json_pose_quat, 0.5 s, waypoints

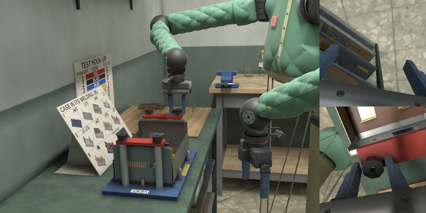R 561 -52 201, 0 0 -100, 88 -47 0, 41. L 454 456 103, 0 0 -100, 0 100 0, 110. Base. Camera 871 1358 583, -16 -96 -24, -98 18 -4
{"right": {"position": [0.561, -0.052, 0.201], "rotation": [0.002, 0.856, 0.517, 0.000], "gripper": 0.041}, "left": {"position": [0.454, 0.456, 0.103], "rotation": [0.001, 0.000, -1.000, 0.000], "gripper": 0.110}, "base": [0.000, 0.000, 0.000]}

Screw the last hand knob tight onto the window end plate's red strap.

{"right": {"rotation": [0.000, 0.922, 0.387, -0.001], "gripper": 0.001}}
